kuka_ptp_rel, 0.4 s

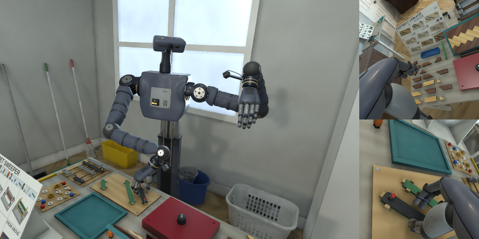R joints 49 -1 -95 82 25 -110 136, 426 31 36, 0 0 -100, 62 -78 1, 26, tips 15 27 125, 24 67 125, 6 67 126, -10 41 61, -22 40 56. L joints 7 78 35 116 83 -99 19, 408 454 470, 0 0 -100, -100 0 0, 96, tips 15 12 123, 21 -106 124, 4 -106 125, -13 -107 122, -28 -104 102. Torso joints 784. Base. Camera 1260 415 718, -92 -24 -30, -27 96 6

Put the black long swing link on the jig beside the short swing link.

R: PTP_REL {A1 2.15, A2 8.59, A3 -0.29, A4 14.51, A5 1.21, A6 -3.72, A7 -0.54}
R: GRIP(25.9)
R: SET_ring({ring_x 0.1, ring_y -0.8, ring_z 2.3})
R: SET_little({little_x 0.5, little_y -0.8, little_z 1.4})
L: PTP_REL {A1 0.12, A2 0.37, A3 -0.15, A4 -0.03, A5 0.26, A6 0.12, A7 0.20}
SET_torso({t1 -1.2})
